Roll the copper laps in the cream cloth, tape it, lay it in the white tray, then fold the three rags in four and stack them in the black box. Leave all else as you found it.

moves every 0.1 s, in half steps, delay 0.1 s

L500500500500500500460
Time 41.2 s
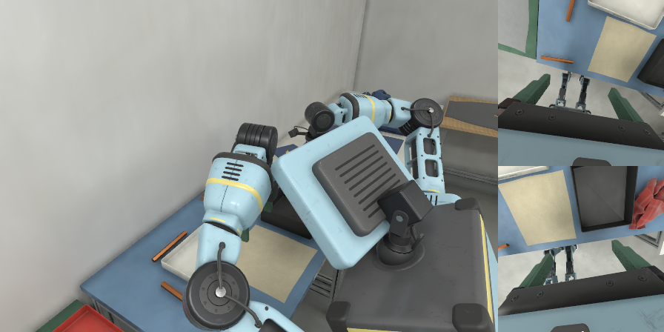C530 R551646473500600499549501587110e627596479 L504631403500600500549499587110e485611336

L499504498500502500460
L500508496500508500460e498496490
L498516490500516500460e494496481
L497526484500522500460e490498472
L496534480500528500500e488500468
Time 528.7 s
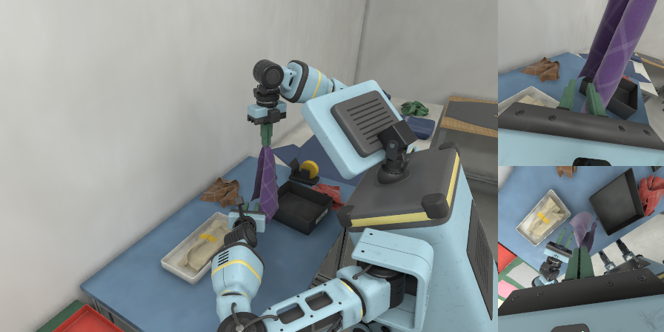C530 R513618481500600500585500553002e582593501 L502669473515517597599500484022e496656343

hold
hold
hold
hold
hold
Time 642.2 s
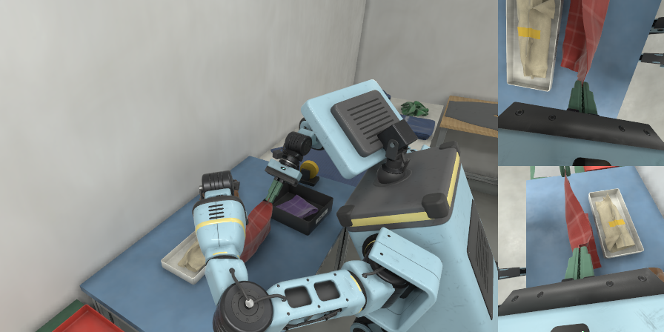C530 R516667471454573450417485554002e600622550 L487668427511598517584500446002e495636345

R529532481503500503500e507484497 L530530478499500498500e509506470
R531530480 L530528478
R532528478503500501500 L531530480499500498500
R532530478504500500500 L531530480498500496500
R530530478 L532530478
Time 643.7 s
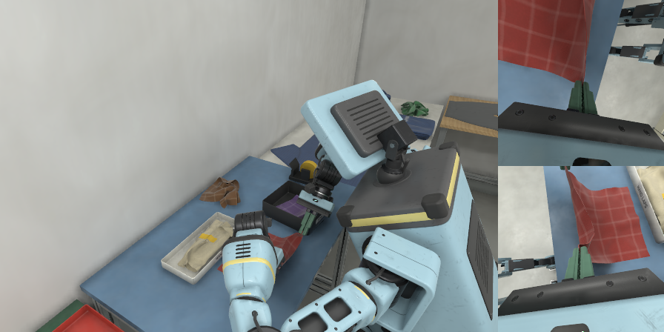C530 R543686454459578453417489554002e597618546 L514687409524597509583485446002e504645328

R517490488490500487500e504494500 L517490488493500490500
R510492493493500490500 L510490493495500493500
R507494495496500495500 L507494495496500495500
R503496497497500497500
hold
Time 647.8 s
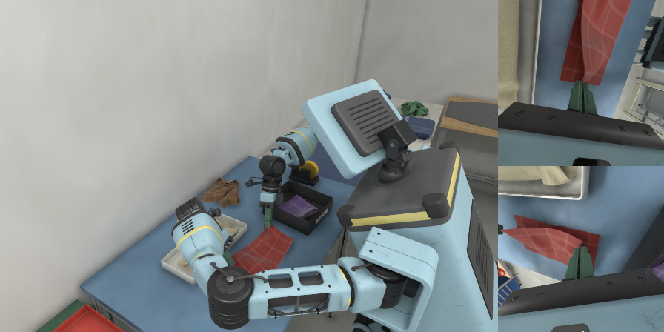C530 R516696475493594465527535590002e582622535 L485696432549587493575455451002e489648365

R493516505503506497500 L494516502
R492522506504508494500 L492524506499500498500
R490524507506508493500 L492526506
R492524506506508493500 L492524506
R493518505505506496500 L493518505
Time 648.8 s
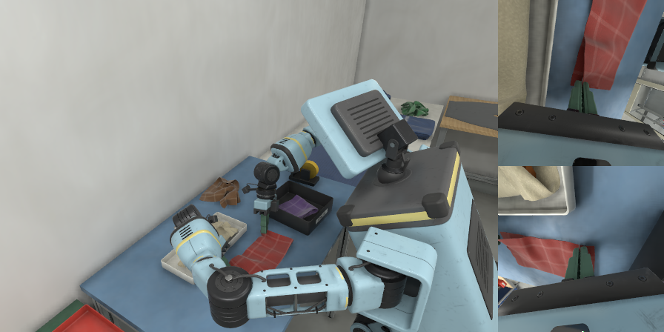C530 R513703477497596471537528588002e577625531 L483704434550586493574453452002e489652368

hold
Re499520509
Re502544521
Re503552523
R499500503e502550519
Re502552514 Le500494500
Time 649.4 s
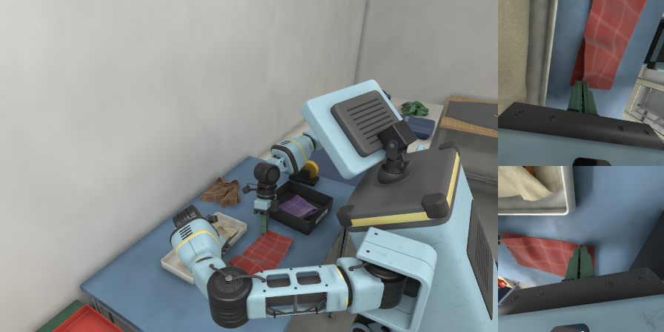C530 R513703476497595470537529588002e578633534 L482703434550586493574453452002e489652368

R501500502502502499500e500552511
R501500502502502499511e501552508 L500498500500500500511
R501502502500500500500e500540504 L500502500
Re502526504
hold
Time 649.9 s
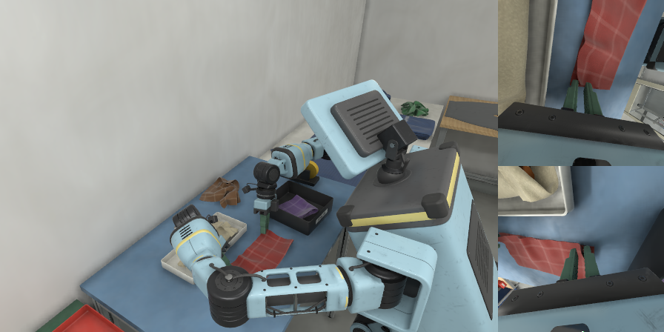C530 R513703477497596471537528588013e578646537 L482703434550586492574453452013e489651368

L500498500
R500496500 L498496501
R501494502 L496494502
R499492503 L494490501
R499488503 L492484501
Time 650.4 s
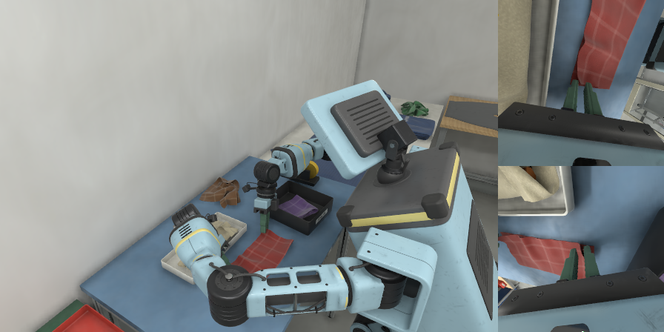C530 R513702477497596471537528588013e578647538 L482702434550586492574453452013e489651369

R502484504 L490482502
R502482506 L490480502501500502500
R501482506 L490478498505500502500
R499480503502500499500 L490476491510498502500
R499476494506504498500 L492472482519496503500
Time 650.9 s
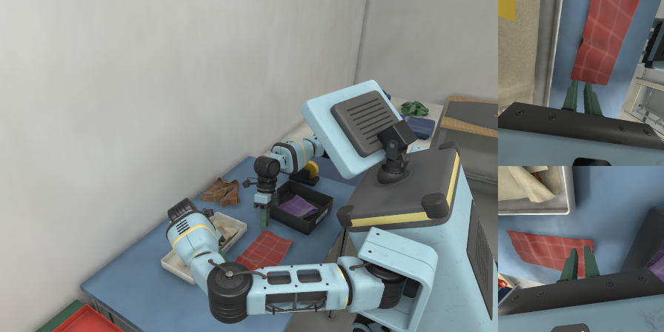C530 R513698478497596471538528588013e579645538 L479697434549587495574455451013e489649369

R498472486510506498500 L493468475526496504500
R496468476514508496500 L494466470529494507500
R495466469517512495500 L494464470531494506500
R492472462517512495500 L494464470533494505500
R488480457516512497500e471464447 L494464470530494504500e527494427
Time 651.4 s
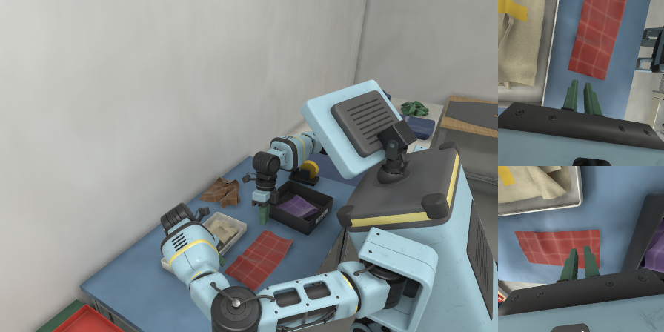C530 R512690473498598483545516588013e575637532 L477688426544588519579473445013e492648352

R487486454514512498500e469472444 L494464470530496504500
R487490454512512497500e471478443 L494462472531496506500
R487494454512510497500 L494464472531494506500
R485492456512510497500 L494464472528494505500
R490498467510508498500 L495476478520496502500
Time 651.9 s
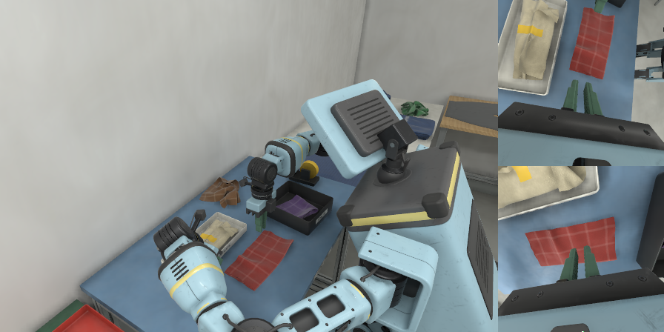C530 R509686460499600496555504584013e567630517 L476678418537581546583494445013e500647334

R493498479506506499500 L497482488514498503500
R496498491 L500492496
L499498498502500499500
hold
hold
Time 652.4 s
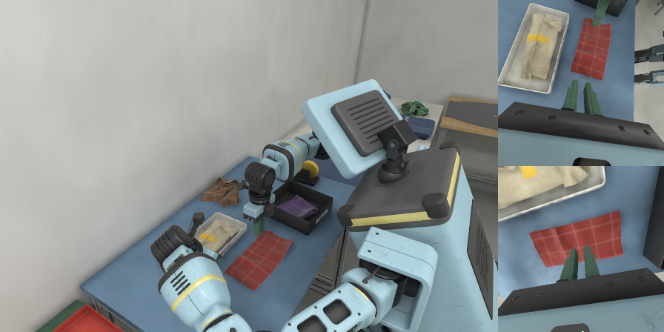C530 R507686456500600500558500582013e564629509 L475674416535577554584500445013e504648328

R499506498500500500540
R500514496500500500540
R499524492500498500540
R498534490500498500540
R500538489500500500535
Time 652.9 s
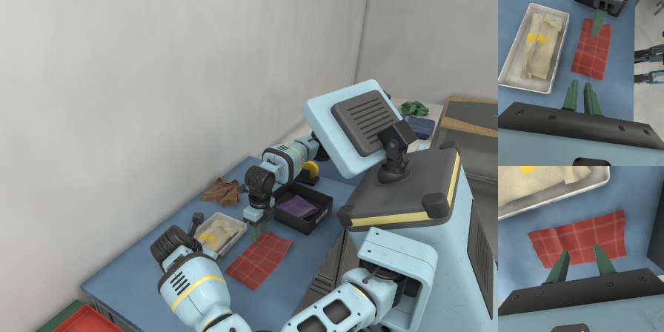C530 R507690455500600500557500582053e564631509 L475674416535577554584500445013e504648328

R500540489500500500500
R500538489
R499536492e494512492
R500534496
R501530497
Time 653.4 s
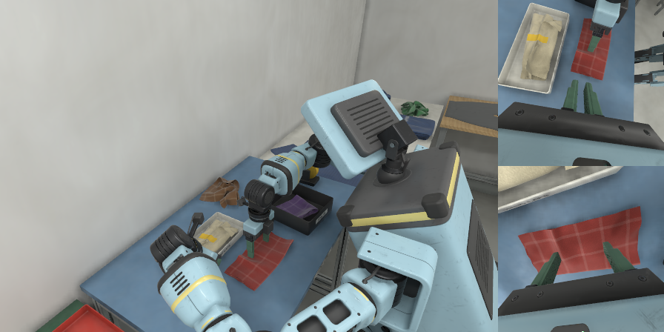C530 R507700452500600500557500582080e562636507 L475675416535577554584500445013e504648328

R501524497
R499520498
R500516500
R500514500
R500508500
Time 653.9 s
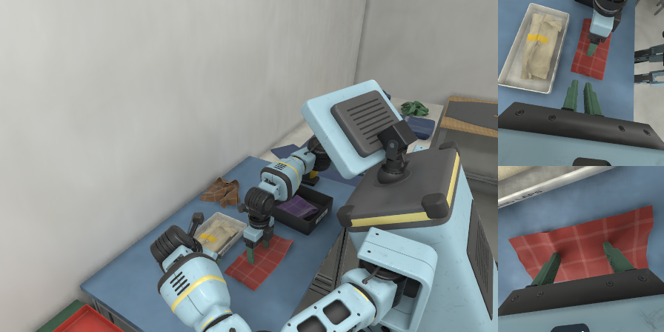C530 R507706452500600500557500582080e561640507 L475674416535577554584500445013e504648328

R500504500
hold
hold
R500506500
hold
R500506500
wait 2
R500506500498500501495
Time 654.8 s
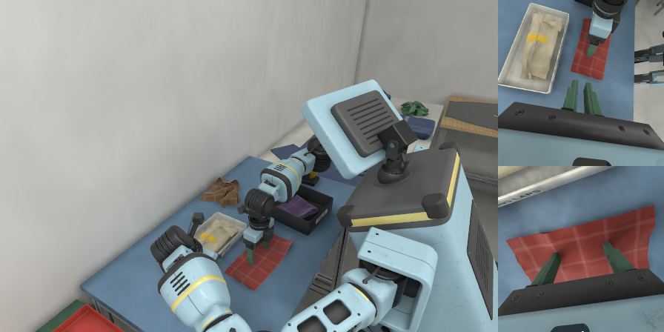C530 R507707452500600501557500582080e561640506 L475674416535577554584500445013e504648328

hold
R499506498500500500495
hold
R499506498497500499495
R500506500
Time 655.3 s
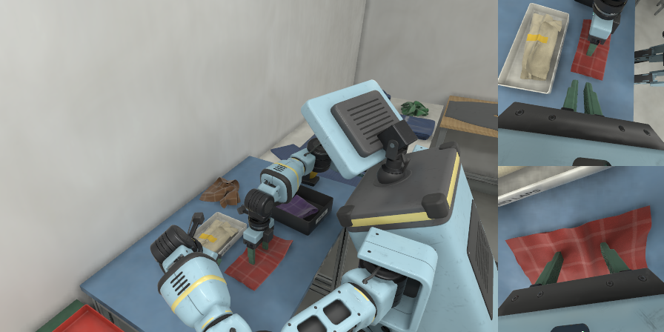C530 R507707452500600501557499582066e561640506 L475674416535577554584500445013e504648328

R500506500498500501495
hold
R500506500498500501495
hold
R500506500498500501495
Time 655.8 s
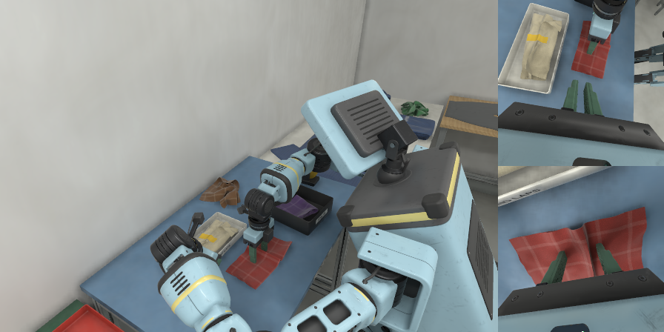C530 R507707452500600501557499582056e561640506 L475674416535577554584500445013e504648328

hold
R498506501500500500495
hold
R500506500498500501495
hold
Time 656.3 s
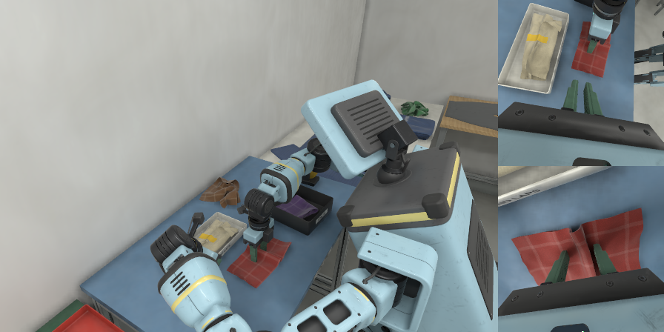C530 R507707452500600501557499582042e561640506 L475674416535577554584500445013e504648328

R500506500498500501495
R500506500500500500490
R499506498499500498490
R499506498497500499490
R500506500498500501490
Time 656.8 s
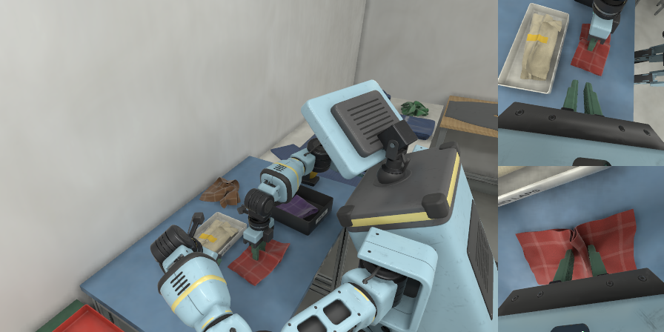C530 R507707452500600501557499582023e561640506 L475674416535577554584500445013e504648328

R500506500500500500490
R500506500500500500491
R500506500500500500493
R500506500500500500495
hold
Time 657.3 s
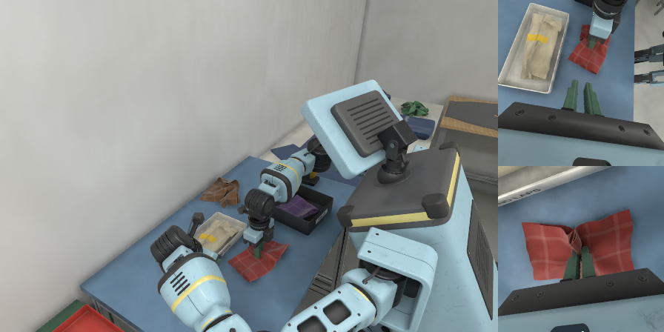C530 R507707452500600501557500582005e561640506 L475674416535577554584500445013e504648328

hold
hold
R501506502499500498490
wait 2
R501504502500500500500
R501502502
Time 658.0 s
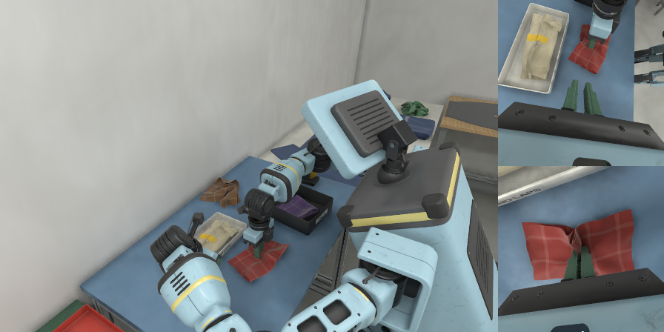C530 R507707452500600500557500582004e561641506 L475674416535577554584500445013e504648328

R499498503
R499492503
R500486500
R500482500
R500480500
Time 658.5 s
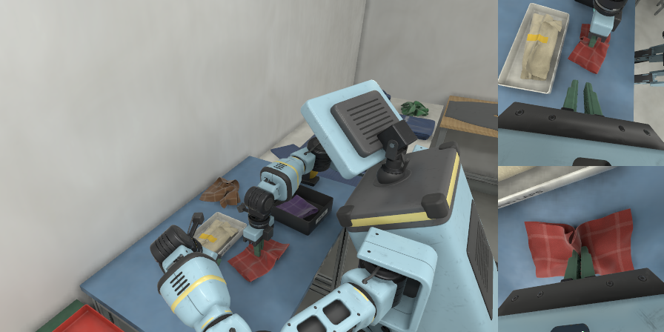C530 R507705452500600500557500582004e561640506 L475674416535577554584500445013e504648328

R500476500
R500474500e501480497
R500474500
R500476500
R500476500
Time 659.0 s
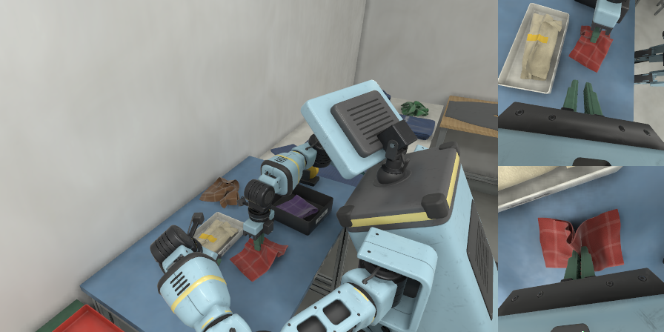C530 R507698452500600500557500582004e562636506 L475674416535577554584500445013e504648328

R500482500
R500490500
R500496500
hold
hold
R500496500
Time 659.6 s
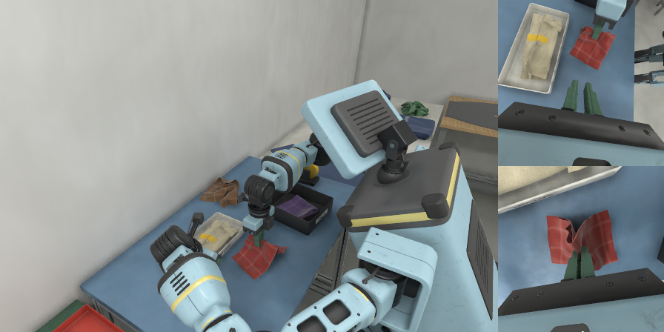C530 R507695452500600500557500582004e562634506 L475674416535577554584500445013e504648328

R500490500
R500482500
R501476502
R501470502
R500466500
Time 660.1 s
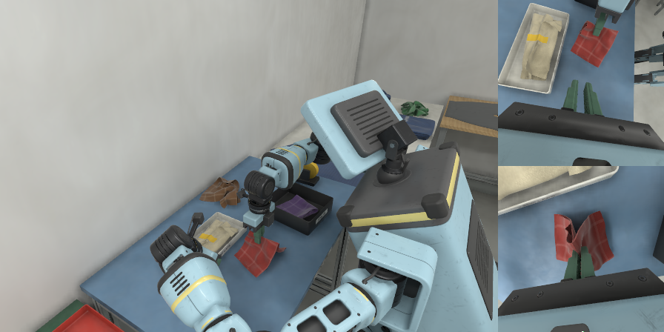C530 R507690452500600500557500582004e563632506 L475674416535577554584500445013e504648328

R501462502
R502464506
R506464508e509476507
R509464511e510474509
R511464515
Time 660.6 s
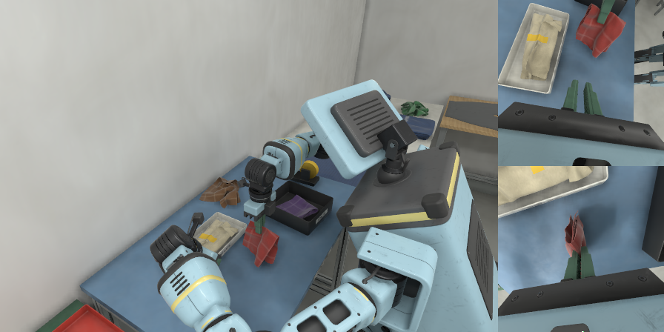C530 R508680453500600500557500582004e564627507 L475674416535577554584500445013e504648328

R512470517500502500500
R514476522
R518482527500502500500
R520488531500504500500
R521492533
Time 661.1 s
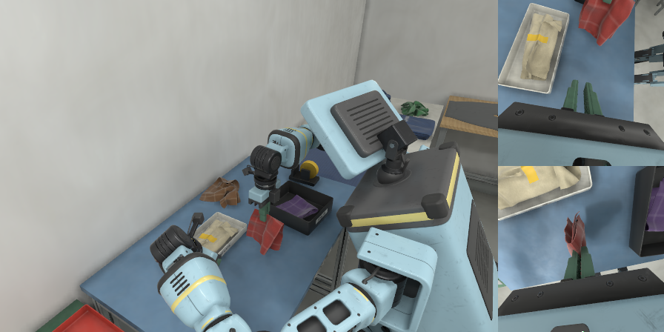C530 R512673459500600500559500581004e568623513 L475674416535577554584500445013e504648328

R520494531499502498500
R517496525499502498500
R512498519500502500500
R507498510
R504500505e506490504
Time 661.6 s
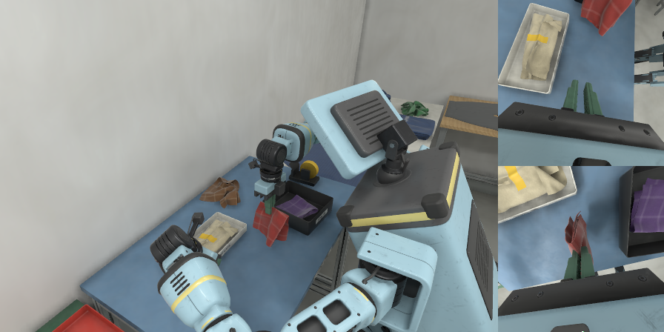C530 R516672466500600500560500580004e572622521 L475674416535577554584500445013e504648328

Re502492499
hold
hold
hold
hold
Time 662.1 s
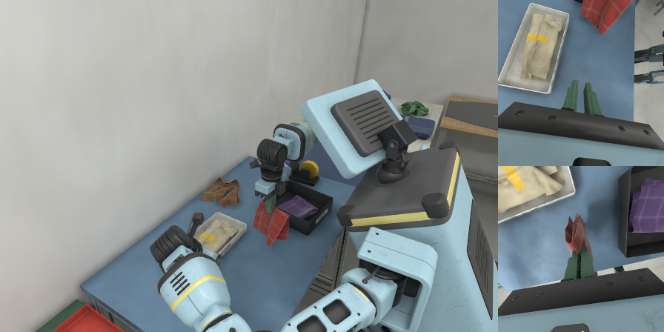C530 R517672466500600500560500580004e572621521 L475675416535577554584500445013e504648328

hold
hold
hold
hold
hold
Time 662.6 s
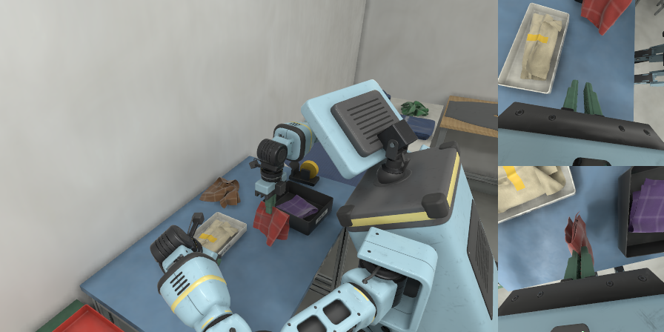C530 R517672466500600500560500580004e572621521 L475674416535577554584500445013e504648328

hold
hold
hold
hold
hold
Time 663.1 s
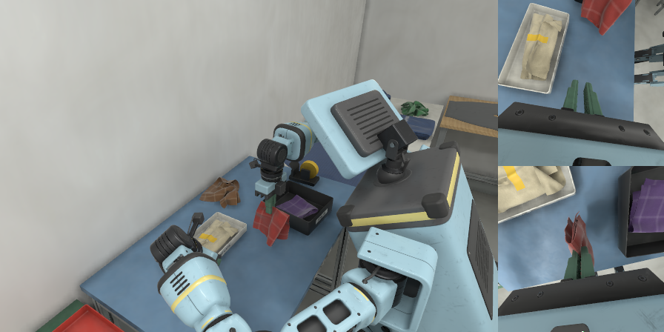C530 R517672466500600500560500580004e572621521 L475674416535577554584500445013e504648328

hold
hold
hold
R503498507500502500500
R506498515
R511500526498502501500
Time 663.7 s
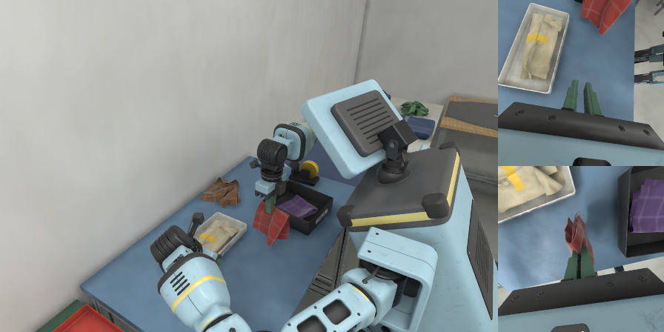C530 R517672467500600500561500580004e573621522 L475674416535577554584500445013e504648328

R518502536498504501500
R520500541498504501500
R521500543498504501500
R520500541498504501500
R520502541499504503500
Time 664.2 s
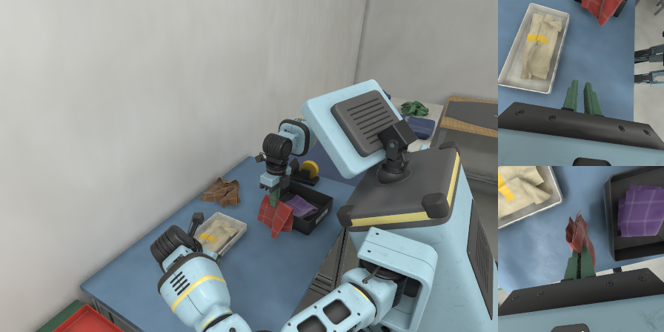C530 R521672476499600498563502578004e578622531 L475674416535577554584500445013e504648328

R520504541497504503500e536500539
R522504541496504502500
R521504539496504502500
R520506537495502504500
R521508534495502504500
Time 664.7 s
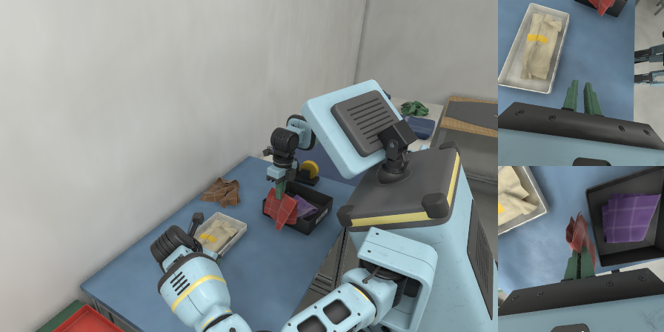C530 R527673488496600495566506575004e587623541 L475674416535577554584500445013e504648328

R522508536495502504500
R521510534495502504500
R522512530493502505500
R521512528494502507500
R521514528492500508500e545512529
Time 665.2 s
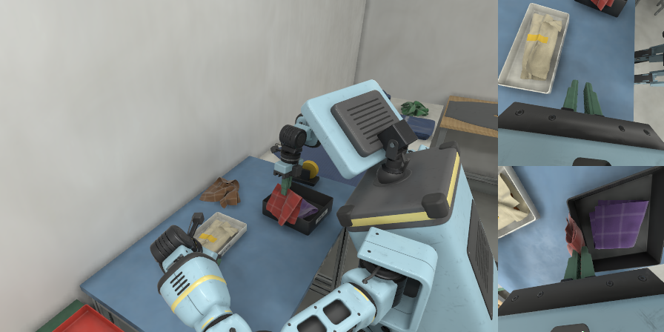C530 R532676497492599490566513574004e598627551 L475674416535577554584500445013e504648328

R520514526492500508500
R522514525492500508500
R520514526492500508500
R519514524492500508500
R518516521492500506500
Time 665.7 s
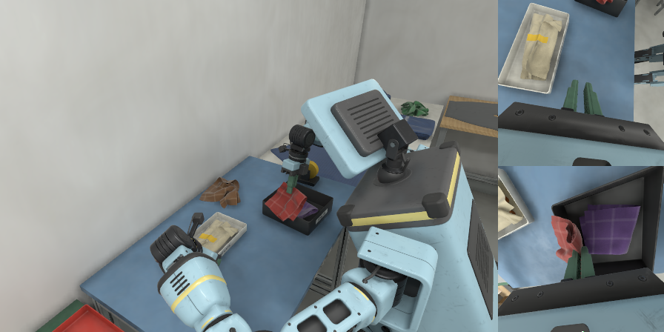C530 R538679504484597483565523572004e610632558 L475675416535577554584500445013e504648328

R517516519492500506500
R515514520492500508500
R515514520491502508500
R516514517492502508500
R516516517494500507500
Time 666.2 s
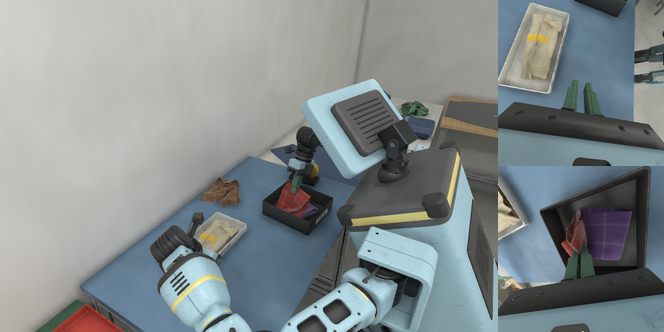C530 R542684510478594475563533570004e622638563 L475674416535577554584500445013e504648328

R513518514494500507500
R510522513495500504500
R510522513496500502500
R510522513497500503500
R510522513497500503500
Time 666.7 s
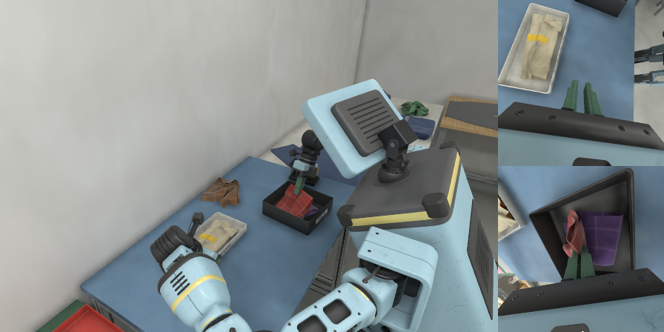C530 R546689514474592471562539568004e630643565 L475674416535577554584500445013e504648328

R510522513497500503500
R508522509
R508522509
R508520508
R508518508
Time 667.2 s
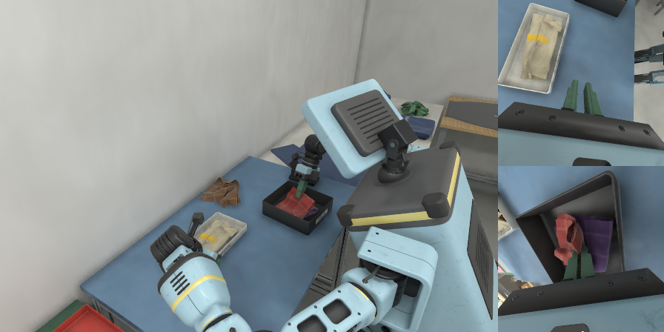C530 R548695517472591469561542567004e635647565 L475674416535577554584500445013e504648328

R506518508
R506518508e509500501
R505514507
R503506503
hold
